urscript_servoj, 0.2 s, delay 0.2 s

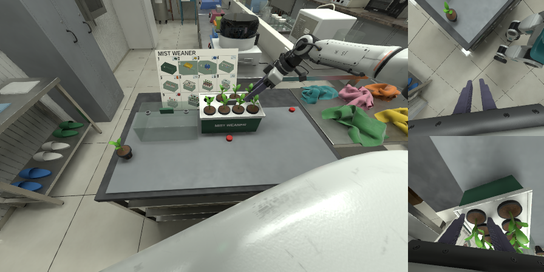R joints 96 70 -105 73 -64 59 -45, 574 -448 139, 39 33 -86, -64 77 0, 61. L joints 105 81 -72 123 111 -115 -10, 311 360 291, 0 0 -100, -84 -54 -1, 20. Torso joints 367. Base. Head -23 52. Camera 140 -29 529, 57 -24 -78, -39 -92 0
servoj([1.6829, 1.2141, -1.8265, 1.2691, -1.1220, 1.0338, -0.7784]) # right
rq_move(133) # right
servoj([1.8276, 1.4096, -1.2573, 2.1465, 1.9342, -2.0124, -0.1706]) # left
rq_move(216) # left
set_torso([0.367])
set_base([0.000, 0.000, 0.0000])
set_head([-0.3956, 0.8993])

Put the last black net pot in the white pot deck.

servoj([1.8537, 1.2126, -1.8658, 1.2800, -1.1297, 1.1551, -0.7182]) # right
servoj([1.8288, 1.4086, -1.2564, 2.1449, 1.9353, -2.0143, -0.1706]) # left
set_base([0.000, 0.000, 0.0003])
set_head([-0.3937, 0.8993])
